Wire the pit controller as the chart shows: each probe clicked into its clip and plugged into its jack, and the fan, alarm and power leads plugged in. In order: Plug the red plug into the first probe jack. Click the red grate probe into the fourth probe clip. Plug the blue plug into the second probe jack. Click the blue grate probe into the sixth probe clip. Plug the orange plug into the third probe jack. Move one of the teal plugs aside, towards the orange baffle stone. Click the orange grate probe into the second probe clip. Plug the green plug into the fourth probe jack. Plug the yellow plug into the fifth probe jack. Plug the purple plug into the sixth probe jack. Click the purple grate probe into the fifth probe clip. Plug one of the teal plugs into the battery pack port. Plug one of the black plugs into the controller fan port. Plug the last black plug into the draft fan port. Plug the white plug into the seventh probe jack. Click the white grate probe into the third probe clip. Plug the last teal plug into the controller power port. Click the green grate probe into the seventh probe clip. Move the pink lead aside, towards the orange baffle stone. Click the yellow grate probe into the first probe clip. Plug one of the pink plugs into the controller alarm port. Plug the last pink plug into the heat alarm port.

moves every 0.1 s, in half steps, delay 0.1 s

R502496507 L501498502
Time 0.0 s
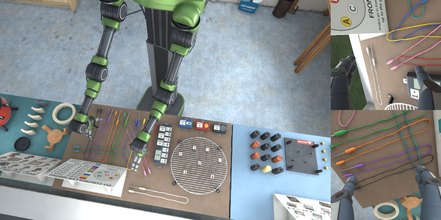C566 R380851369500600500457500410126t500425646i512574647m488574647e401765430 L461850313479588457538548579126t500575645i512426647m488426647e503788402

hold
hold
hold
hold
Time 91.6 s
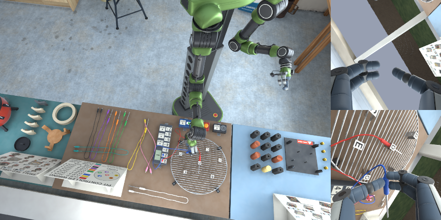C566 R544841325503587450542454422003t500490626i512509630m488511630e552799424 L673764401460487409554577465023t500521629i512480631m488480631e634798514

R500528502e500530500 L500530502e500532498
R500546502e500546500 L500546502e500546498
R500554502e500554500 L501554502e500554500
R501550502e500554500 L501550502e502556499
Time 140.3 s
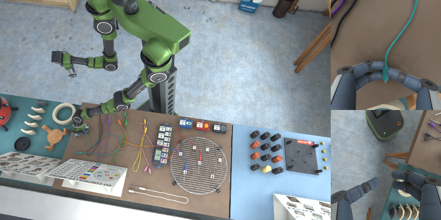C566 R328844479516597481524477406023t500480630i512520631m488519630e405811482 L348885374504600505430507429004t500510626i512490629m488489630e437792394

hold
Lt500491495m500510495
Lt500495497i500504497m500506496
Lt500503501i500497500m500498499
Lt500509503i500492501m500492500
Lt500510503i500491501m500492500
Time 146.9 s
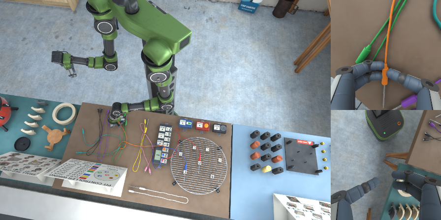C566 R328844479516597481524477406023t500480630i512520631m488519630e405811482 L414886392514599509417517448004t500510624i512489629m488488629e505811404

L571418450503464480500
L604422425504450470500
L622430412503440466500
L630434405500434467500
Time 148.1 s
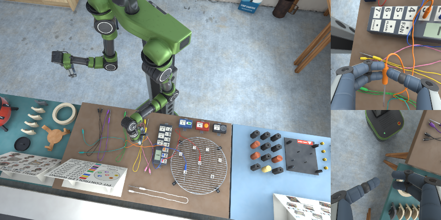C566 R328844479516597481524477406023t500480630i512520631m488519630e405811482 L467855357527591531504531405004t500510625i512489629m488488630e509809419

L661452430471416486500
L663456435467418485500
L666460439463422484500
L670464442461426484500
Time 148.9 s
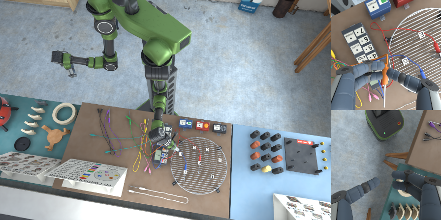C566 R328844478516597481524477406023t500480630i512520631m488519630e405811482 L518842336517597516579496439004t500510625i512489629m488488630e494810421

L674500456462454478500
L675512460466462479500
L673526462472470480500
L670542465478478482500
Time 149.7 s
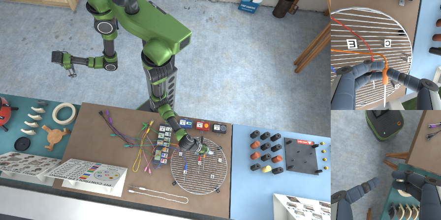C566 R328844478516597481524477406023t500480630i512520631m488519630e405811482 L571850323533594496592467478004t500510625i512489629m488488630e494812403

L575564497
L543538501500502498500
L520518501
hold
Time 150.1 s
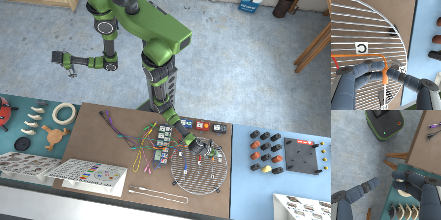C566 R328844478516597481524477406023t500480630i512520631m488519630e405811482 L585862322534594497592466478004t500510625i512489629m488488630e499812397

hold
hold
hold
hold
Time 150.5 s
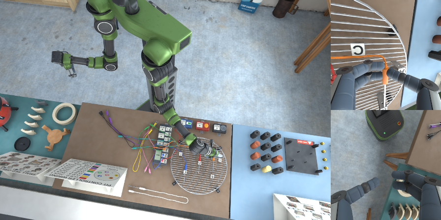C566 R328844478516597481524477406023t500480630i512520631m488519630e405811482 L586862322534594497591466478004t500510625i512489629m488488630e499812396

hold
L501500502
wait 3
L501500502
hold
hold
L502506500
L502512500
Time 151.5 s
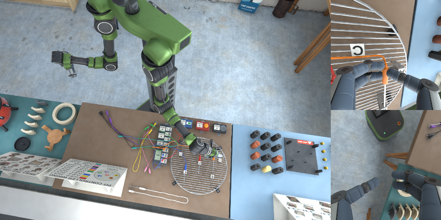C566 R328844478516597481524477406023t500480630i512520631m488519630e405811482 L586862322534594497591466478004t500510625i512489629m488488630e499812396

L502522499498502501500
L503526497495502503500
L502526499
L502518499
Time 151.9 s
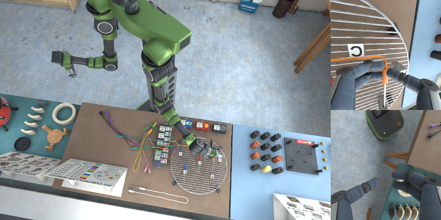C566 R328844478516597481524477406023t500480630i512520631m488519630e405811482 L586865322534594496591466478004t500510625i512489629m488488630e499812396

L502510500
L502506500498500500500
hold
hold
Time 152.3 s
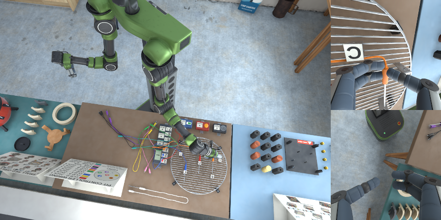C566 R328844478516597481524477406023t500480630i512520631m488519630e405811482 L586868321533594495592466478004t500510625i512489629m488488630e499812396

hold
L499496498498502500500
L498494493
L497494489
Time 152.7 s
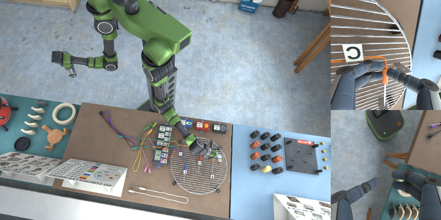C566 R328844478516597481524477406023t500480630i512520631m488519630e405811482 L586868321534594494591466478004t500510625i512489629m488488630e499812396

L497496489
L499498489
L501500490
L502502492
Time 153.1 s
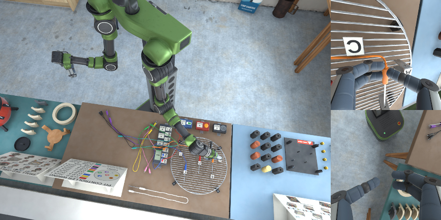C566 R328844478516597481524477406023t500480630i512520631m488519630e405811482 L586867319534594493591466478004t500510625i512489629m488488630e500812396

L501502494
L501502496
L499500496
hold
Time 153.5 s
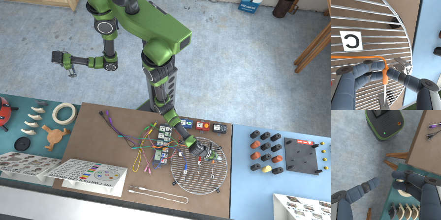C566 R328844478516597481524477406023t500480630i512520631m488519630e405811482 L586868318534594493591466478004t500510625i512489629m488488630e500812395

hold
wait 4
L502498500
L500498498
L501498494
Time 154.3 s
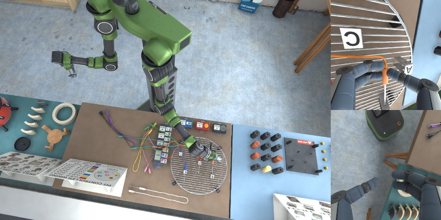C566 R328844478516597481524477406023t500480630i512520631m488519630e405811482 L585867317534594493591466478004t500510625i512489629m488488630e500811394

L501500490
L499500487
L499500487
L499498487
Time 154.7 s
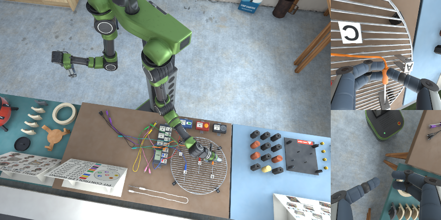C566 R328844478516597481524477406023t500480630i512520631m488519630e405811482 L585868315534594493591466478004t500510625i512489629m488488630e501811393

L499498487
L499498487
L499500487
L499500487
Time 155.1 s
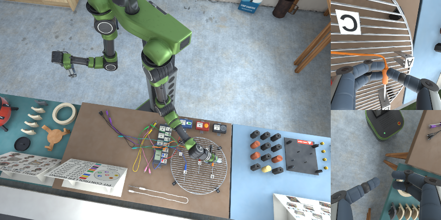C566 R328844478516597481524477406023t500480630i512520631m488519630e405811482 L585867313534594493591466478004t500510625i512489629m488488630e502811392

L500498485
L498498485
L498498485
L499498487
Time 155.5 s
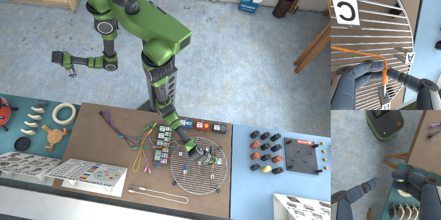C566 R328844478516597481524477406023t500480630i512520631m488519630e405811482 L585867311534594493591466478004t500510625i512489629m488488630e503811390

L499498487
L500498485
L498498483
L498500483
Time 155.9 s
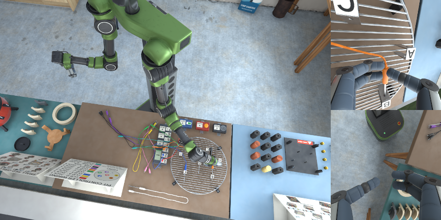C566 R328844478516597481524477406023t500480630i512520631m488519630e405811482 L584867309534594493591466478004t500510625i512489629m488488630e503811389

L498498483
L499498481
L497498479
L497500479
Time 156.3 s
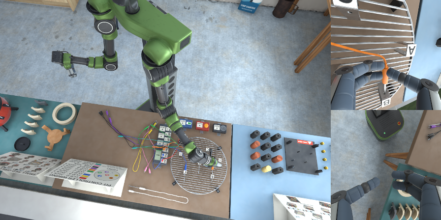C566 R328844479516597481524477406023t500480630i512520631m488519630e405811482 L584867307534594493591466478004t500510625i512489629m488488630e504810387

L497500479
L499498481
L499498481
L499498481
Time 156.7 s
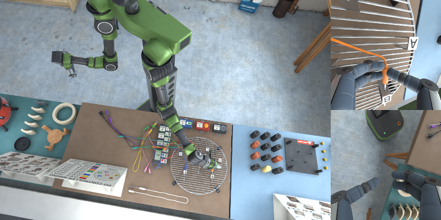C566 R328844478516597481524477406023t500480630i512520631m488519630e405811482 L583867304534594494591466478004t500510625i512489629m488488630e505810385

L499498481
L499498481
L499498481
L497498481
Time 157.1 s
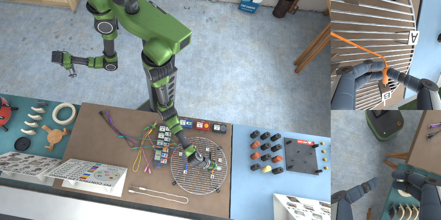C566 R328844479516597481524477406023t500480630i512520631m488519630e405811482 L583867302534594493591466478004t500510625i512489629m488488630e506809383

L499498481
L499498481
L499496481
L499496481
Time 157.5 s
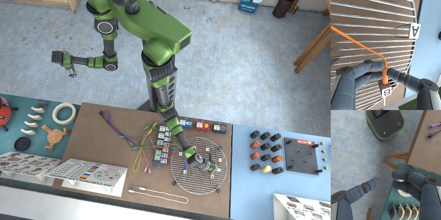C566 R328844478516597481524477406023t500480630i512520631m488519630e405811482 L583867299534594493591466478004t500510625i512489629m488488630e506809382

hold
hold
hold
hold
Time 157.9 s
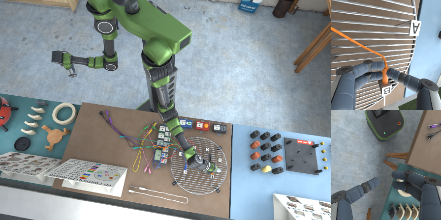C566 R328844479516597481524477406023t500480630i512520631m488519630e405811482 L583867299534594494591466478004t500510625i512489629m488488630e507809380

hold
Lt500492496i500509496m500509495
L501498496t500494497i500507497m500508496
L502498500t500501501i500500499m500501498
Lt500508503i500494501m500495500
